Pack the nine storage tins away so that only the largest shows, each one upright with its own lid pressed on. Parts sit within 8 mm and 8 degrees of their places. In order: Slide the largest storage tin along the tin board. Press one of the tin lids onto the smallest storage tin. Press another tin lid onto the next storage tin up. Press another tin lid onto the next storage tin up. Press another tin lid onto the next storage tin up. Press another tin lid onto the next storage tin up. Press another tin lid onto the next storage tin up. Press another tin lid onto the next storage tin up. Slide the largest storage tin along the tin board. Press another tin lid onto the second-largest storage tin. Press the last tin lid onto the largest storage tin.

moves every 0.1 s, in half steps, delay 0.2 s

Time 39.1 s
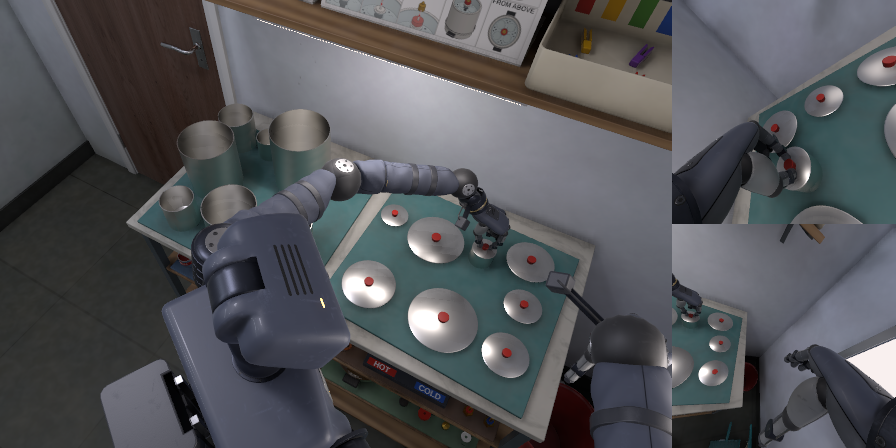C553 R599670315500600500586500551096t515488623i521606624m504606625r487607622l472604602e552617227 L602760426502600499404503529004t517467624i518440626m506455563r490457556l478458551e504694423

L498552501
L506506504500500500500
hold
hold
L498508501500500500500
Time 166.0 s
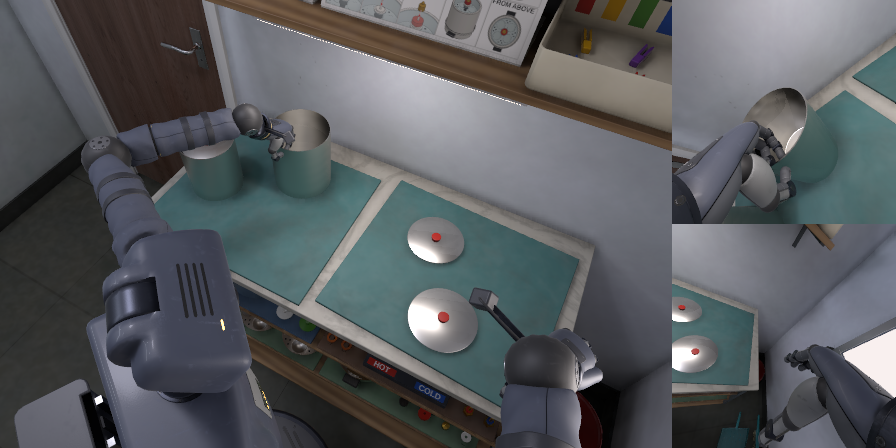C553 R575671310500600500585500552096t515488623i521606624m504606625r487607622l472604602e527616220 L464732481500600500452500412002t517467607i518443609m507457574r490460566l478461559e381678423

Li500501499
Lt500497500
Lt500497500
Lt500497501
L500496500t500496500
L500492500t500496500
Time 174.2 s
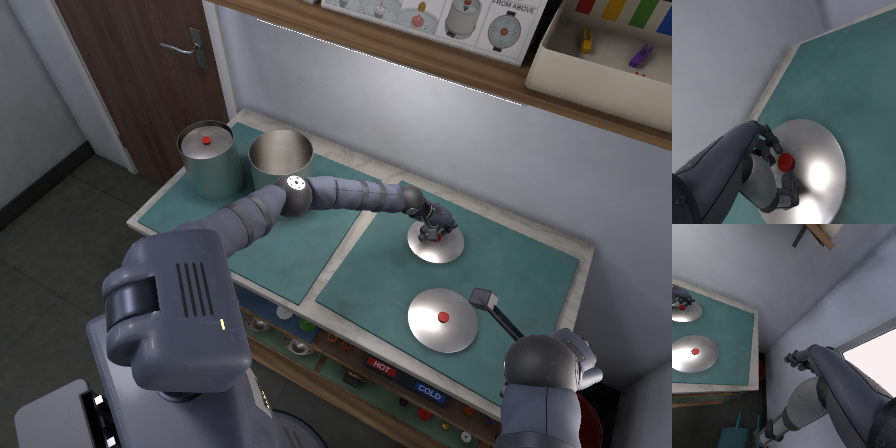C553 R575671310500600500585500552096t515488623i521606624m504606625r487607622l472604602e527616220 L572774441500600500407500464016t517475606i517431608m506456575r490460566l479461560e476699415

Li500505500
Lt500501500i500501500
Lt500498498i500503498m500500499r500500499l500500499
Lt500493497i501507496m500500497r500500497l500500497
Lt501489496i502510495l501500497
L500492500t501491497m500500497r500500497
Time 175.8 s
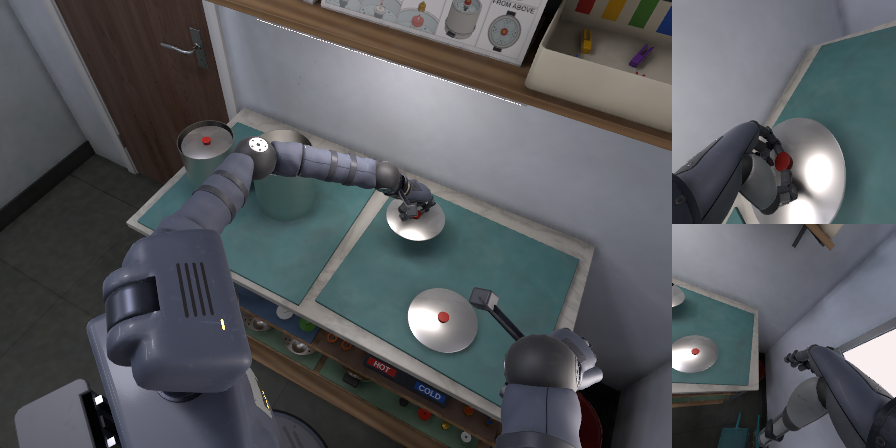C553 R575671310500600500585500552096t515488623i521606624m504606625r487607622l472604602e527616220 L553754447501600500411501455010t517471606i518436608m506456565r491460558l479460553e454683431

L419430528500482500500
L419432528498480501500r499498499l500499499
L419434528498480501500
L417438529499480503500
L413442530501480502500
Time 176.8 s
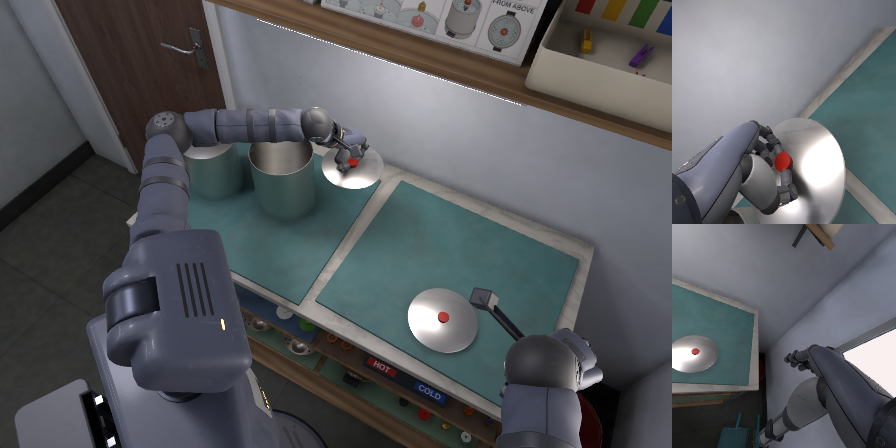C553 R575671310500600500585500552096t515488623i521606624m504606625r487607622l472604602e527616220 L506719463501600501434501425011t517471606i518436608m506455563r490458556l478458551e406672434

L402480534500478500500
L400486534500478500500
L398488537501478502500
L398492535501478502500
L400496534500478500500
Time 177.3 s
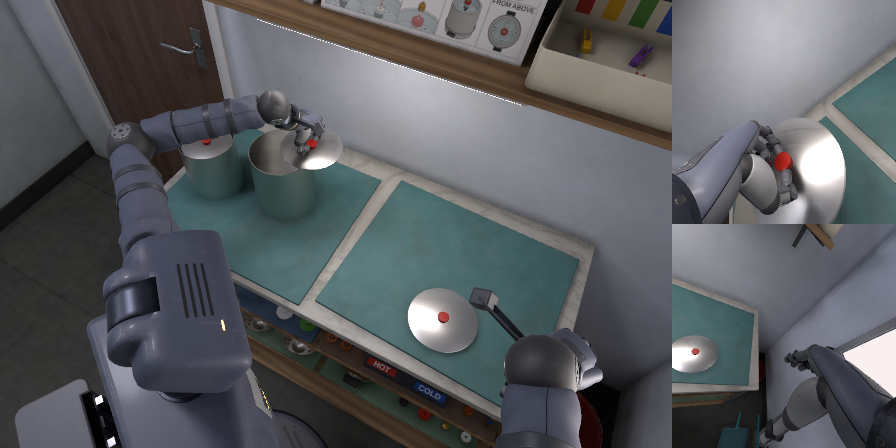C553 R575671310500600500585500552096t515488623i521606624m504606625r487607622l472604602e527616220 L479714472501600500451501413011t517471606i518436608m506455563r490458556l478458551e387676427

L398500535500478500500
L398500535500480500500
L398504535501480502500
L398508535499480503500e459520465
L400510534500480500500e467520469
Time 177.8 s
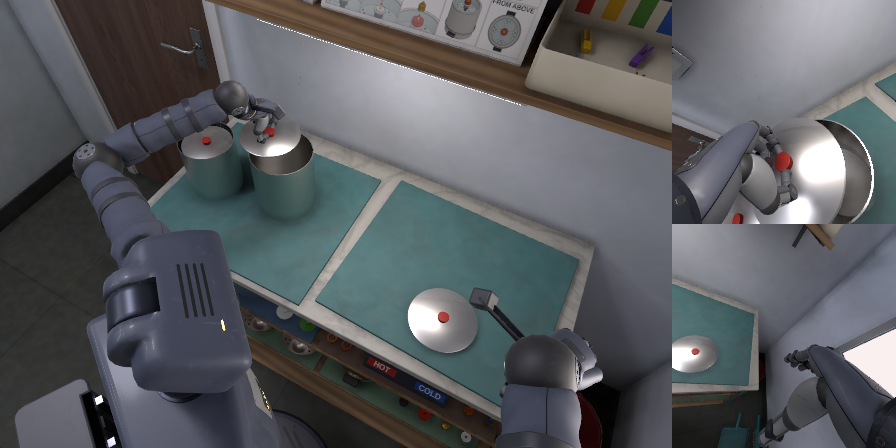C553 R575671310500600500585500552096t515488623i521606624m504606625r487607622l472604602e527616220 L454713481501600500467501405011t517471606i518436608m506455563r490458556l478458551e375680419

L402516534500482500500e469520468
L402524534500484500500
L403530533500486500500
L411536531501486502500
L422540527501488502500
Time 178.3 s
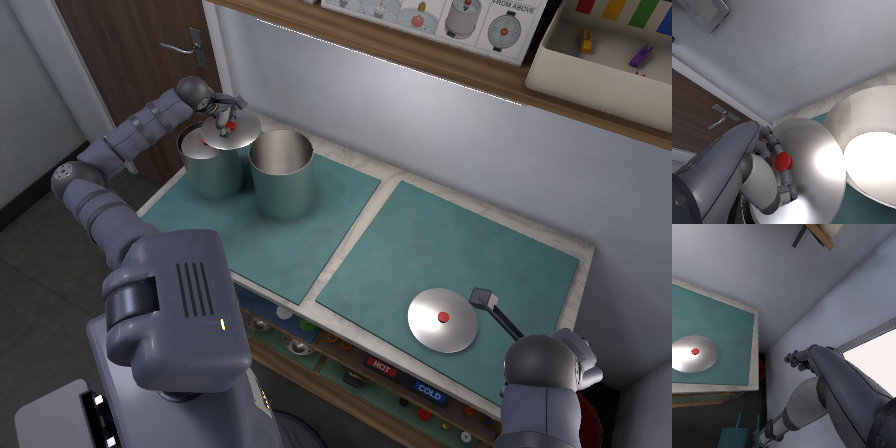C553 R575671310500600500585500552096t515488623i521606624m504606625r487607622l472604602e527616220 L424718491501600500486500401011t517471606i518436608m506455563r490458556l478458551e365685408

L438540522500492500500
L452534515500494500500
L475520508
L492506502
hold
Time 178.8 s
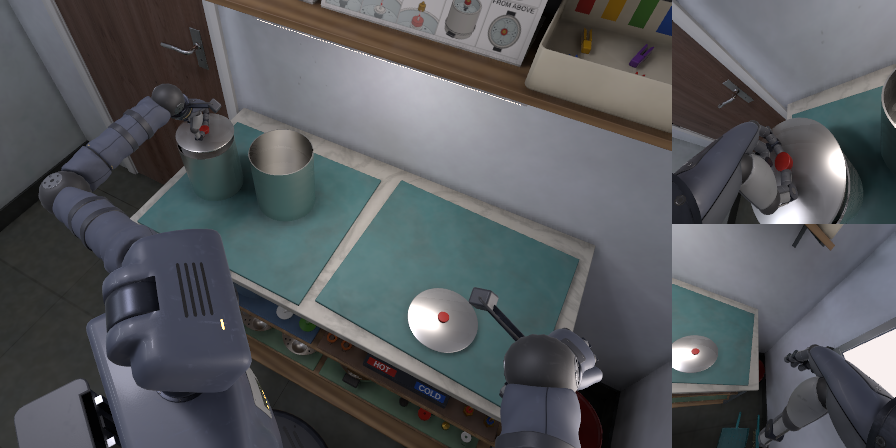C553 R575671310500600500585500552096t515488623i521606624m504606625r487607622l472604602e527616220 L406728497500600499494499400011t517471606i518436608m506455563r490458556l478458551e362686404

hold
hold
L501500497502498499500t501489495i502514493l500500501
L503500495t502481491i504520488
L506500492502500499500t502479489i505522486
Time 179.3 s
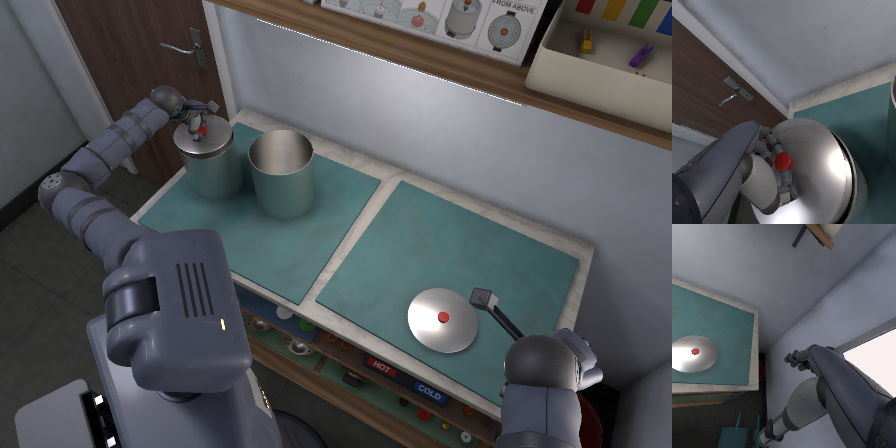C553 R575671310500600500585500552096t515488623i521606624m504606625r487607622l472604602e527616220 L406728497500600500494500400011t517471606i518436608m506455563r490458556l478458551e361686404

L508498491t502478489i505523486
L506500492502500499500
L504504494l501500500
L501510497
L500510500
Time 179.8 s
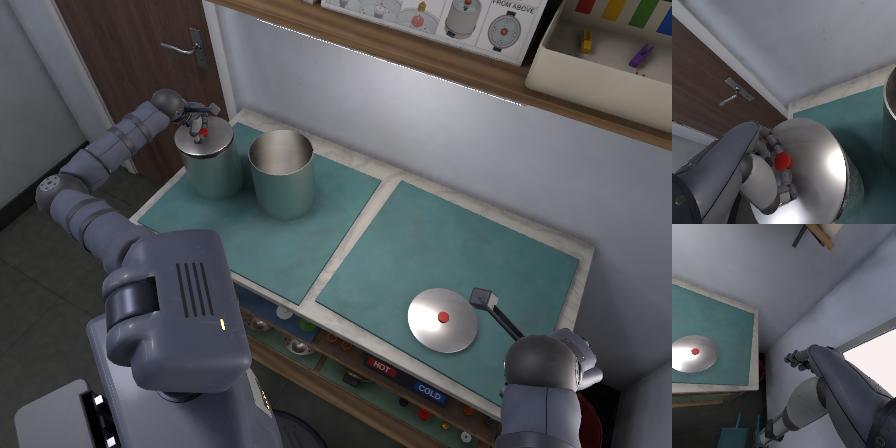C553 R575671310500600500585500552096t515488623i521606624m504606625r487607622l472604602e527616220 L407729495501600502495502400010t517471606i518437608m506455563r490457556l478458551e361686403

L500510500e499508498
L500510500
L499510498
L499510498
L499514498
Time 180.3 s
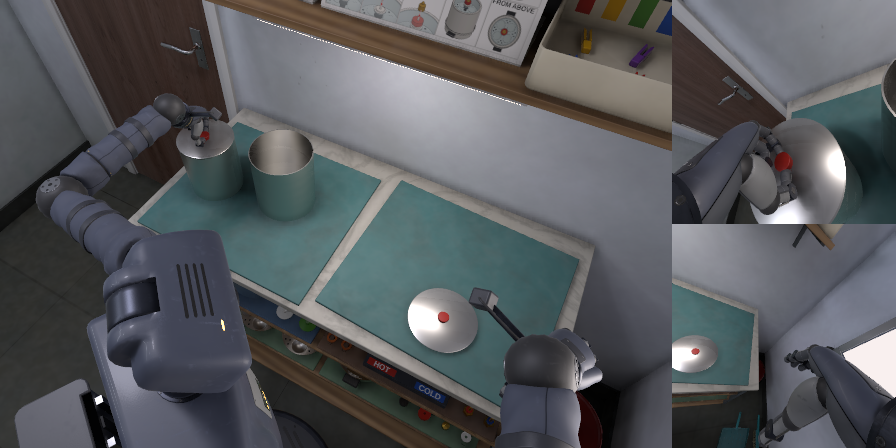C553 R575671310500600500585500552096t515488623i521606624m504606625r487607622l472604602e527616220 L407732495501600502495502400010t517471606i518437608m506455563r490457556l478458551e360687403

L500518500
L500522500
L500526500
L500532500
L500536500
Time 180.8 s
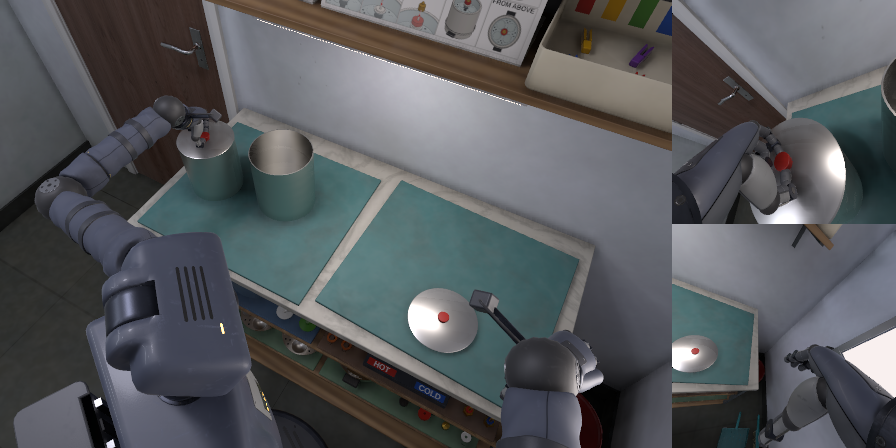C553 R575671309500600500585500552096t515488623i521606624m504606625r487607622l472604602e527616221 L408732495502600503495503400010t517470605i518437607m506455563r490457556l478458551e360687403

L500538500
L500542500
L501506508498500501500
hold
hold
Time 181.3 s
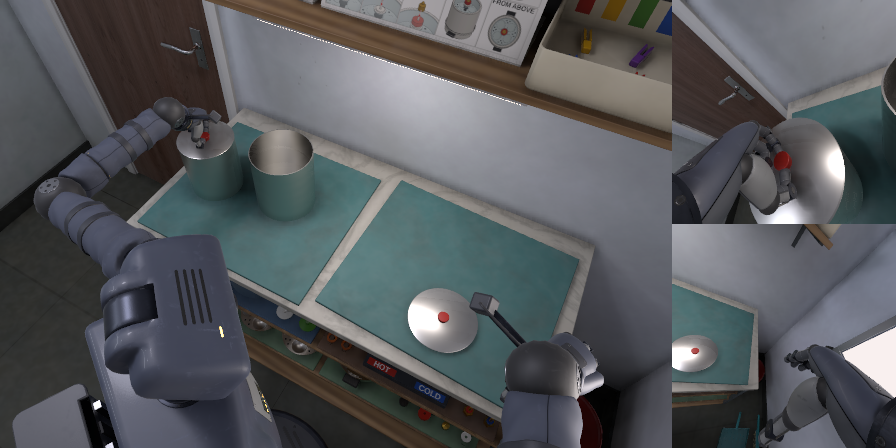C553 R575671308500600501585500552096t515488623i521606624m504606625r487607622l472604602e527616220 L407732495502600504495504400009t517470605i518436607m506455563r490457556l478458551e361687403

hold
hold
hold
L502504506
L502498506
L502496506
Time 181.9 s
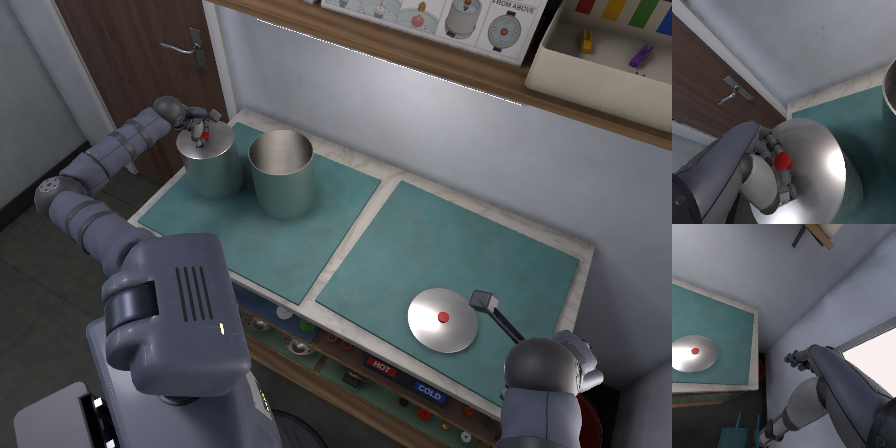C553 R575670309500600500585500552096t515488623i521606624m504606625r487607622l472604602e527616220 L407732495502600503495503400010t517471606i518437607m506455563r490457556l478458551e360687403

L502492506
L501488504
L501486502502500499500
L501480502
L501476502t503478487
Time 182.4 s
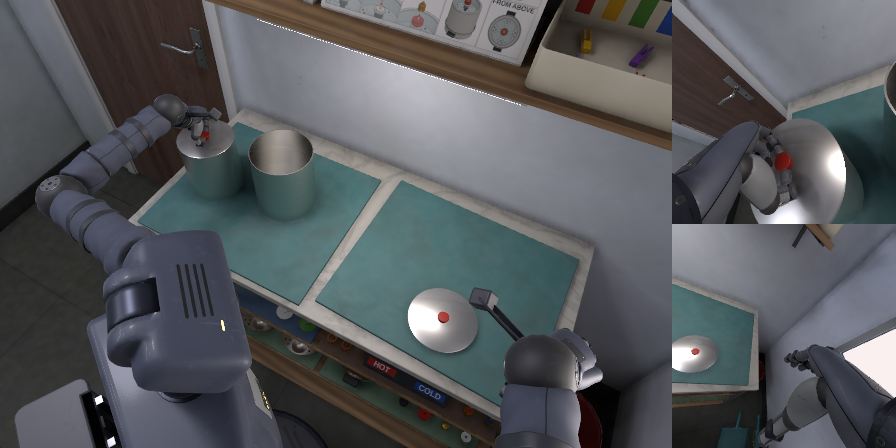C553 R575671310500600500585500552096t515488623i521606624m504606625r487607622l472604602e527616220 L407732496501600502495502400010t517471606i518437608m506455563r490457556l478458551e360687403

L502468499
L503464495
R502502493 L504470494
L503472495
hold
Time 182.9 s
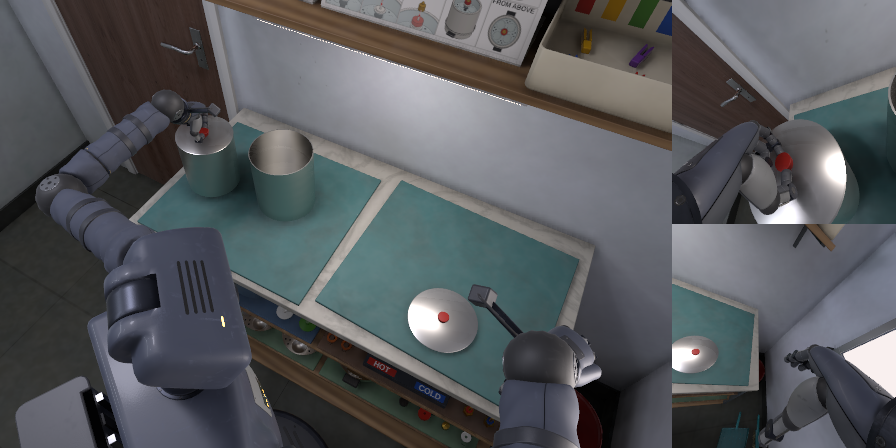C553 R575670310500600500585500552096t515488623i521606624m504606625r487607622l472604602e527616221 L407728497501600503495503400010t517471607i518437609m506455563r490457556l478458551e360686403

L503486497
R500500494
hold
hold
hold
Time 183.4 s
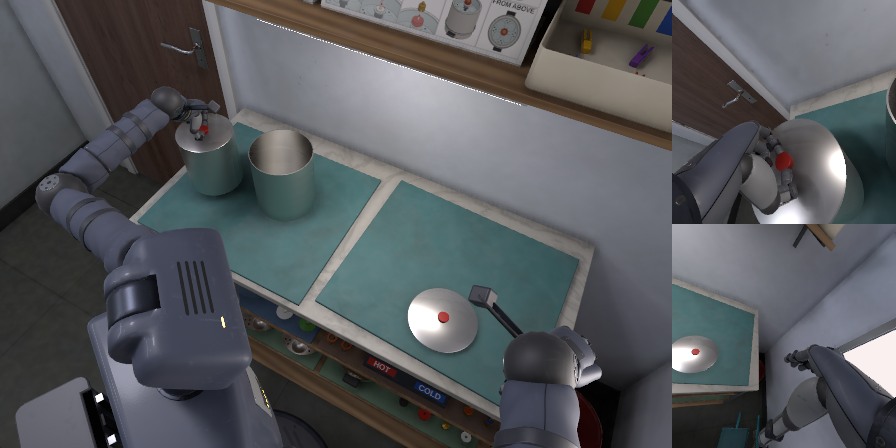C553 R575671310500600500585500552096t515488623i521606624m504606625r487607622l472604602e527616220 L407727497502600503495503400010t518471607i517436609m506455563r490457556l478458551e361686403

hold
hold
hold
hold
hold
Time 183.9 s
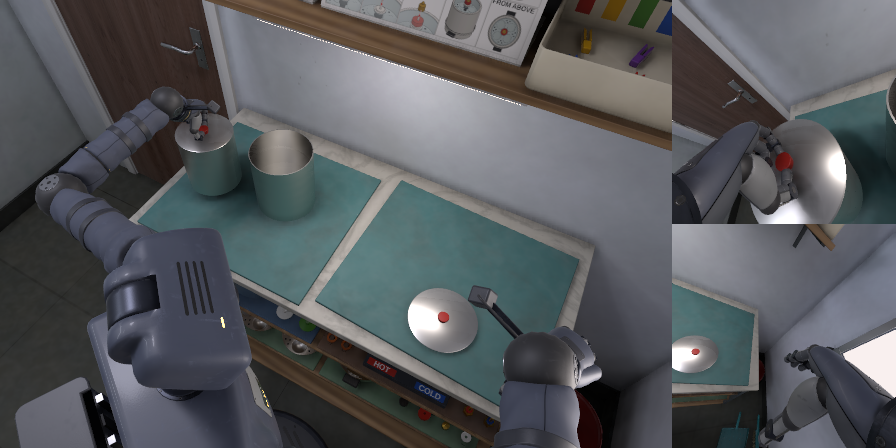C553 R575671310500600500585500552096t515488623i521606624m504606625r487607622l472604602e527616220 L407727497502600503495503400010t518471607i517436609m506455563r490457556l478458551e361686403

L499474496500502500500
L497458497500504500500
L495442497500506500500e503502503
L495430497500506500500e506504506
L496412499502508499500
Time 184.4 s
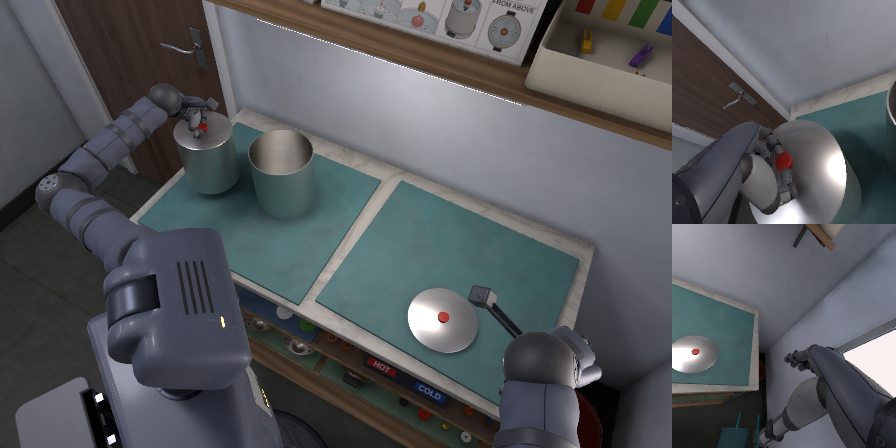C553 R575671310500600500585500552096t515488623i521606624m504606625r487607622l472604602e527616220 L407723497501600503493503400010t518471607i517436609m506455563r490457556l478458551e361686404

L497398499502508499500
L503388495500510500500
L512382492500510500500
L525382488500512500500
L537388484500512500500e544484545
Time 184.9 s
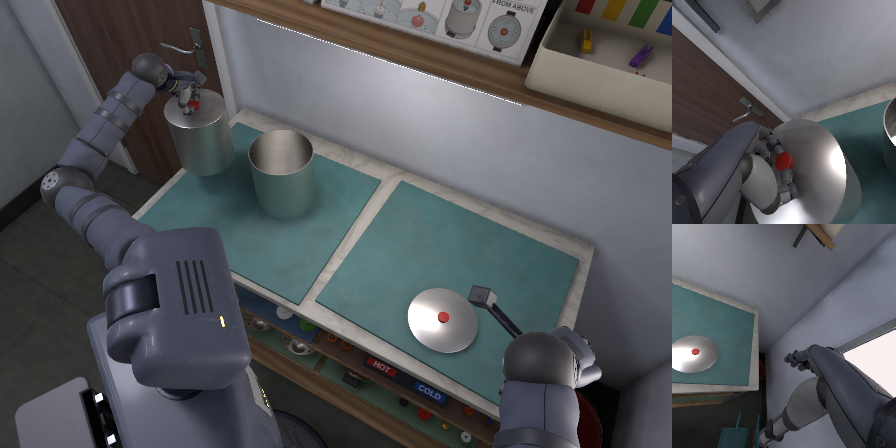C553 R575671310500600500585500552096t515488623i521606624m504606625r487607622l472604602e527616220 L406700497502600503485503401010t518471607i517436609m506455563r490457556l478458551e365683409

L548396480502512499500
L558406477502512499500
L567420472500512500500
L574434470500512500500t501478487i506524483
L584448467500510500500
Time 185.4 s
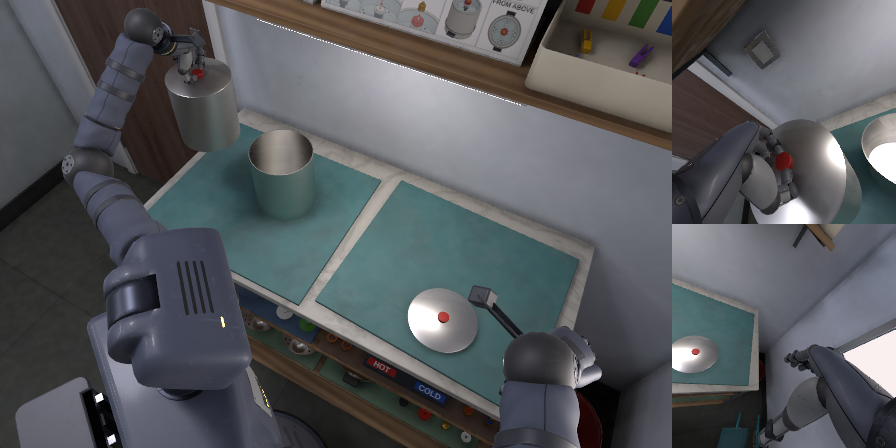C553 R575671310500600500585500552096t515488623i521606624m504606625r487607622l472604602e527616220 L418676494502600503474503403010t518471607i517436609m506455563r490457556l478458551e376678419

L590460465500510500500
L595476463500512500500
L595490461499512498500
L591504463499510498500
L581512466502508499500
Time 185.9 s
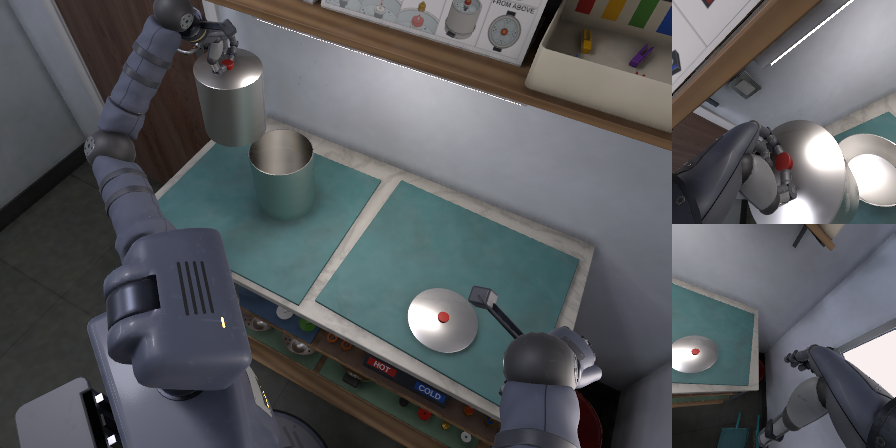C553 R575671310500600500585500552096t515488623i521606624m504606625r487607622l472604602e527616220 L442668486502600502464503407010t517470607i517436609m506455563r490457556l478458551e386673426

L568514470502508499500
L555514474499508498500
L540510481499506498500
L525506486499504498500
L512496490
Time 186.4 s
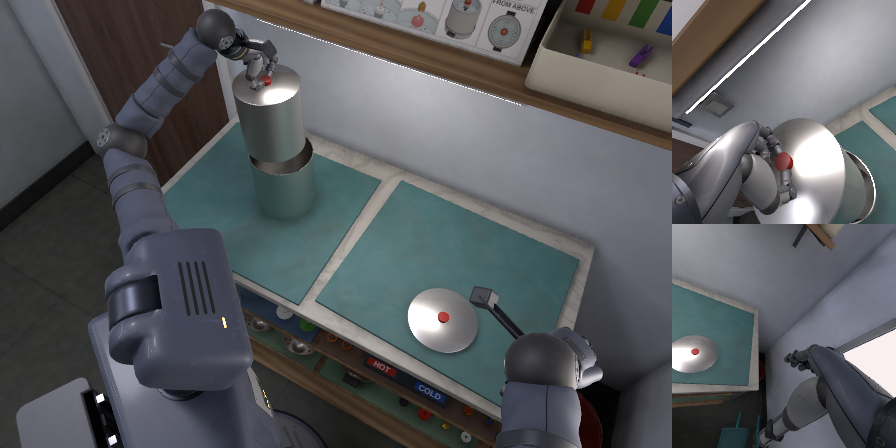C553 R575671310500600500585500552096t515488623i521606624m504606625r487607622l472604602e527616220 L461674479503600502457503410010t517470607i517436609m506455563r490457556l478458551e390673428

hold
hold
L498488494
hold
hold
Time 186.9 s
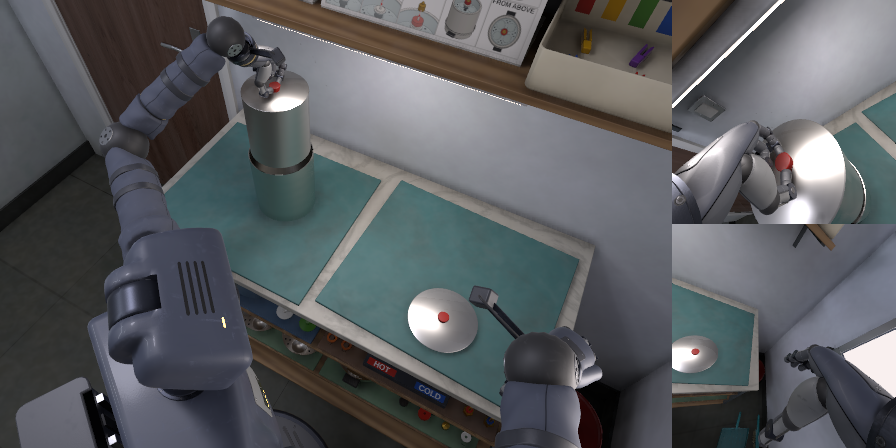C553 R575671310500600500585500552096t515488623i521606624m504606625r487607622l472604602e527616220 L464676478503600502456503410010t517470607i517436609m506455563r490457556l478458551e390673428

L498488494
L497486490
hold
hold
hold
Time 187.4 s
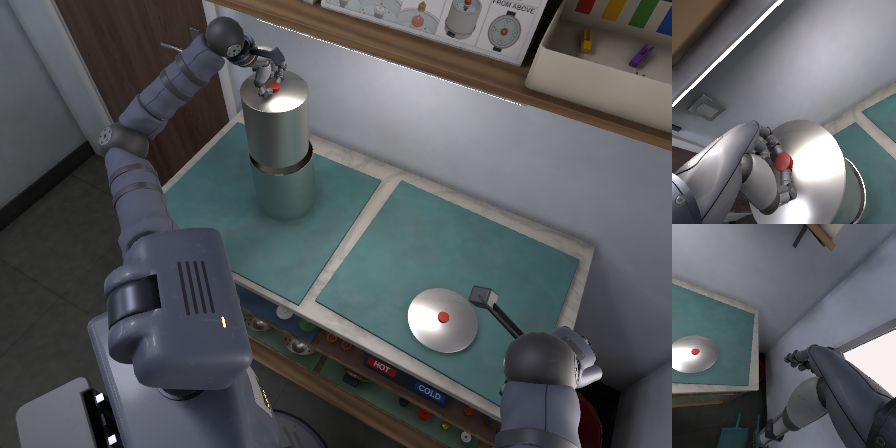C553 R575671310500600500585500552096t515488623i521606624m504606625r487607622l472604602e527616220 L463676478503600502456503410010t517470607i517436609m506455563r490457556l478458551e390673428

hold
hold
hold
hold
hold
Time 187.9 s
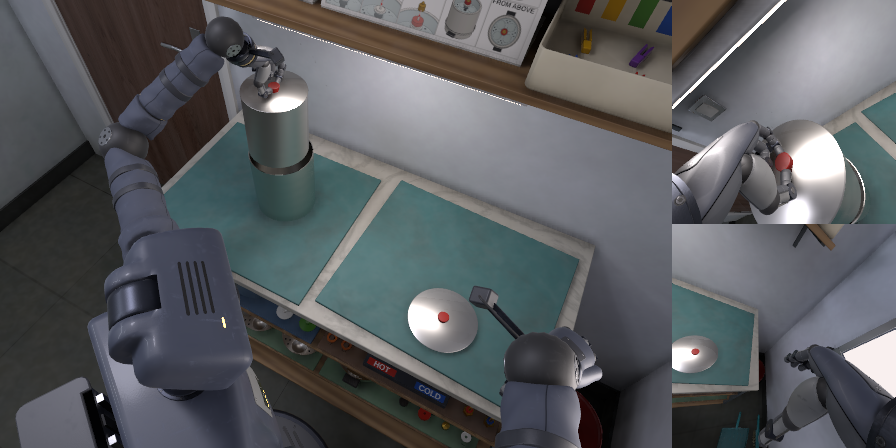C553 R575671310500600500585500552096t515488623i521606624m504606625r487607622l472604602e527616220 L463676478503600502456503410010t517470607i517436609m506455563r490457556l478458551e390673428

hold
hold
hold
hold
hold
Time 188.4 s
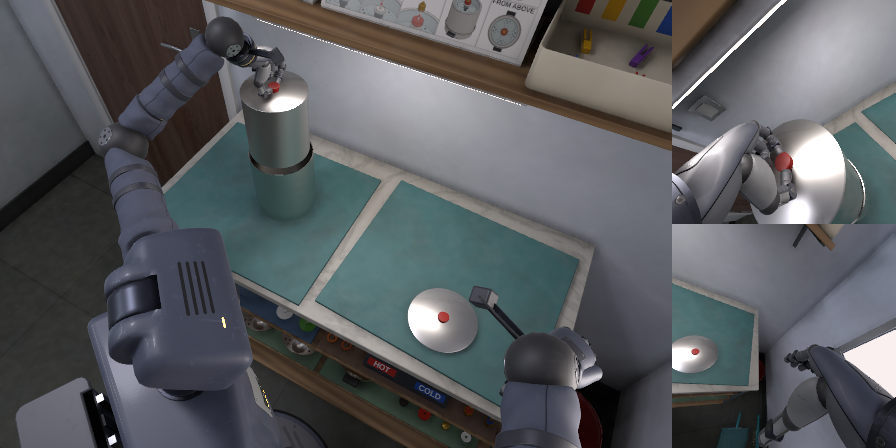C553 R575671310500600500585500552096t515488623i521606624m504606625r487607622l472604602e527616220 L463676478503600502456503410010t517470607i517436609m506455563r490457556l478458551e390673428

hold
hold
L501488496501500497500
L501490497501500496500
L501492497501500496500
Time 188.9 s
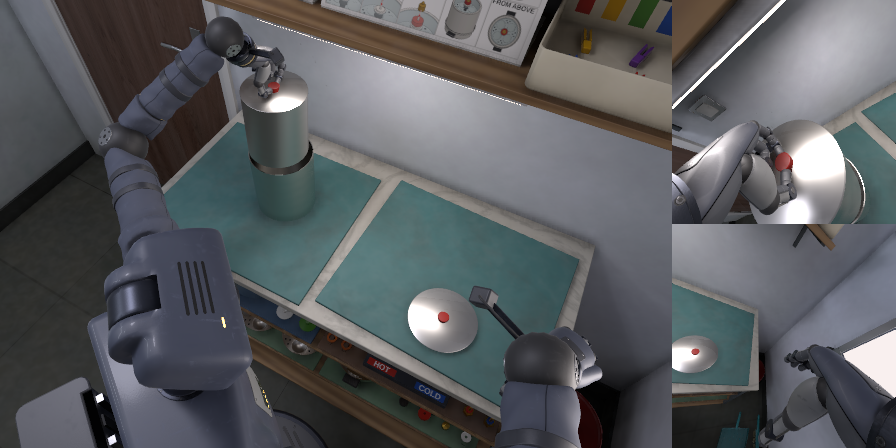C553 R575671310500600500585500552096t515488623i521606624m504606625r487607622l472604602e527616220 L463676478503600502456503410010t517470607i517436609m506455563r490457556l478458551e390673428

L501492497501500496500
L499496498
L499502496
L500512494499500498500
L498520494
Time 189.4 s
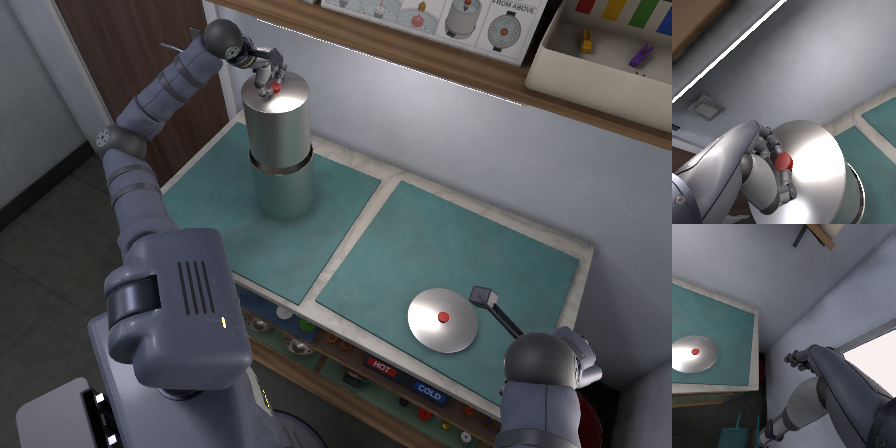C553 R575671310500600500585500552096t515488623i521606624m504606625r487607622l472604602e527616220 L464677478506600502456505410010t517470607i517436609m506455563r490457556l478458551e388674427

L499530496
L499538496
L498546494
L498550494
L496554495
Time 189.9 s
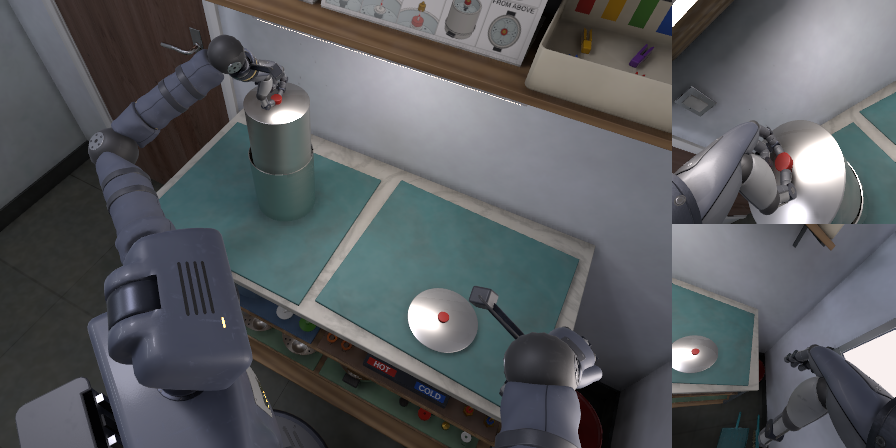C553 R575671310500600500585500552096t515488623i521606624m504606625r487607622l472604602e527616220 L464688478507600502456505410010t517470607i517436609m506455563r490457556l478458551e383675424

L497552497
L499552496e485508492
L499552496e485508492
L498552494e487504492
L498550494e487500494
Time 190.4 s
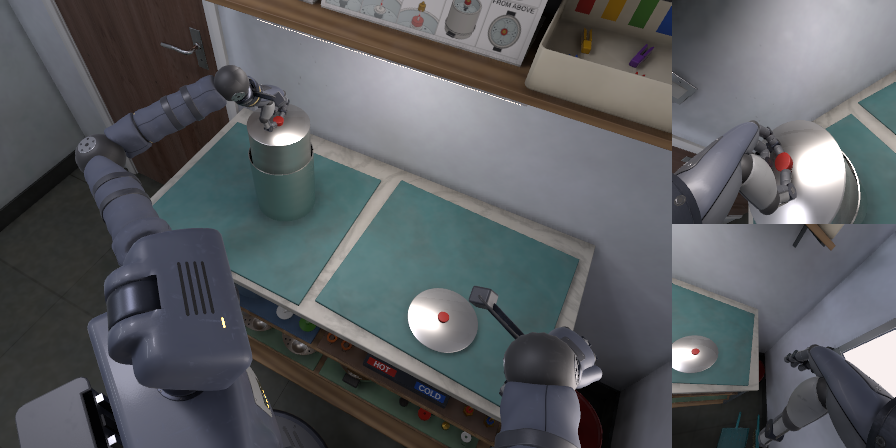C553 R575671310500600500585500552096t515488623i521606624m504606625r487607622l472604602e527617220 L463706478507600502456504410010t517470607i517436609m506455563r490457556l478458551e378677421

L496552495e490500495
L497548497e493500498
L499542496e496500499
L499534496e501500502
L499524496e501500502
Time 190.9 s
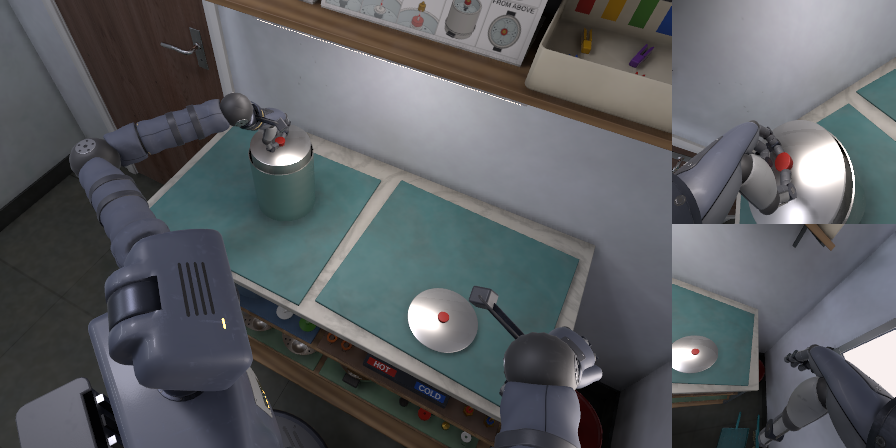C553 R575671310500600500585500552096t515488623i521606624m504606625r487607622l472604602e527616220 L463723478507600502456505410010t517470607i517436609m506455563r490457556l478458551e376677419

L501516496e501500502
L500506494e501500502
L499506496t501483492i504519488e501500502
L499502496t500494498i501507497e501500502
Lt500501500i500499500e500502500
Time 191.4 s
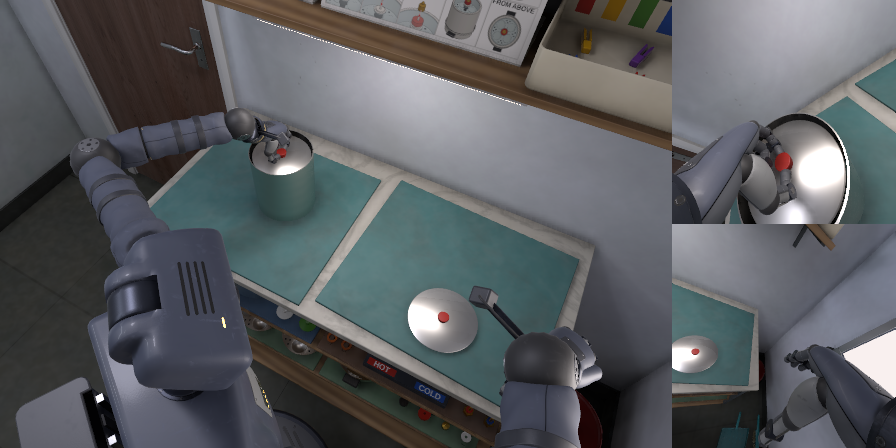C553 R575671310500600500585500552096t515488623i521606624m504606625r487607622l472604602e527616220 L463731478507600502456505410010t516470607i517436609m506455563r490457556l478458551e376677419

Lt500502500i499498500
Lt500504500i500498499
Lt500505501i500497499
Lt499510500i499490498m500501505r500501502l501502502
Lt500506500i499490498m500502507r500502506l501503503
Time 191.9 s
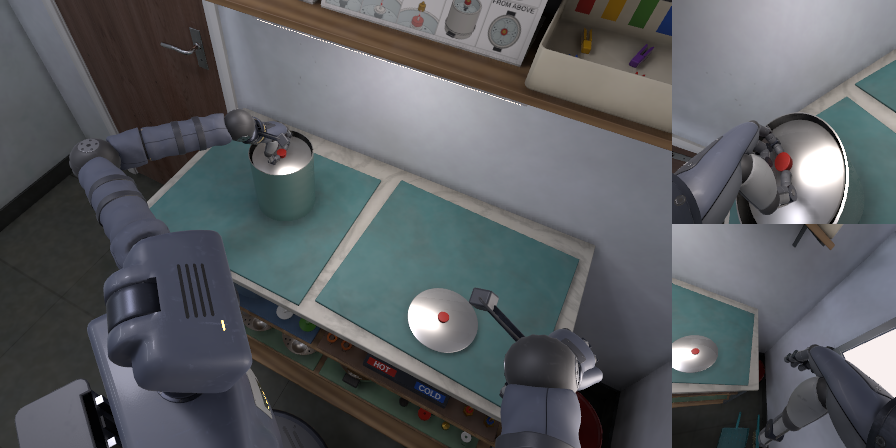C553 R575671310500600500585500552096t515488623i521606624m504606625r487607622l472604602e527616220 L463730478507600502456505410015t516474607i517433610m506455563r490457556l478458551e376677419

Lt500505500i499495499m500502508r500500505l500502505
L500504500t501501499m500500506r500501503
L499506503t500500499i500502500m500499504r500500502l500500503
Lm500499503r500500502
L501504502t500499500r500500502l501500502
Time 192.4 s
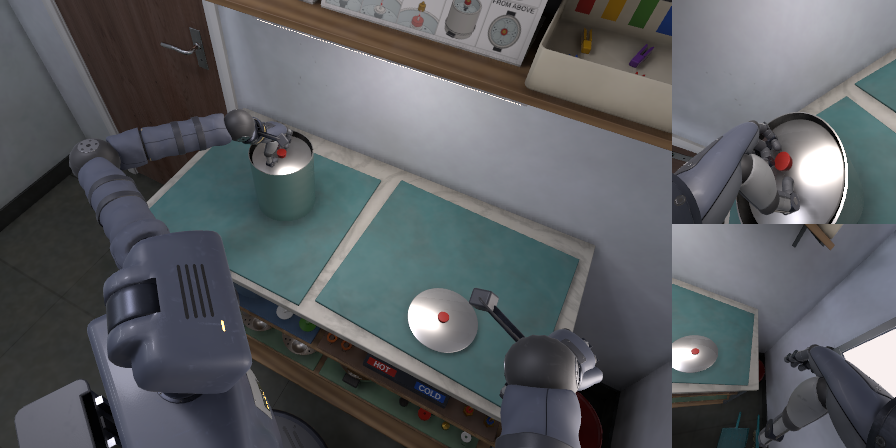C553 R575671310500600500585500552096t515488623i521606624m504606625r487607622l472604602e527616220 L463731478507600502456505410025t516481607i516425608m506457572r490459562l478461556e376677419

Lt501499500r500500502
Lr500500502l501500502
L501502502r500500502
L501492502l500500501
L500480500r500501501
L500462500
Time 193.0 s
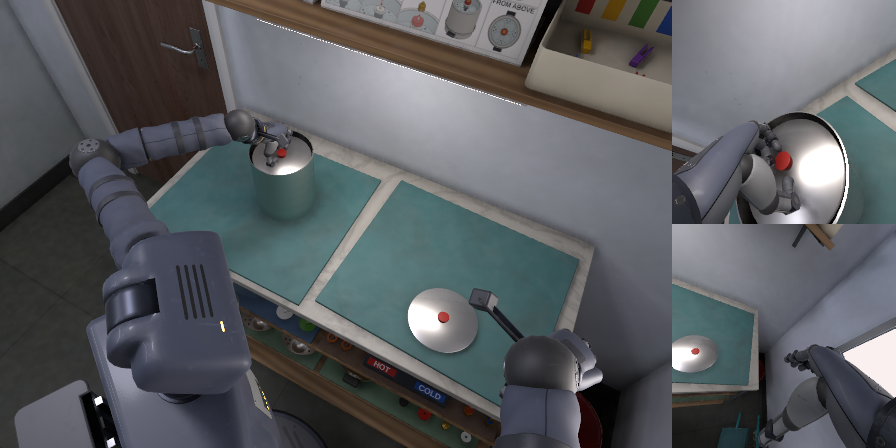C553 R575671310500600500585500552096t515488623i521606624m504606625r487607622l472604602e527616220 L463730478507600502456505410024t517480606i516425608m506456574r490459565l479461559e376677420

L503450495501502502500t499500500i500501499
L521454479501504502500t499498500i500504499m500500499r500500499l500500499
L542466461501508502500t499500500i500501500m500500501r501500500l501500500
L562484444500512500500t500497499i500503499m500500499r500500499l501500499
L573502433498516501500t500501500i500499500m500500501r500500501l500500501
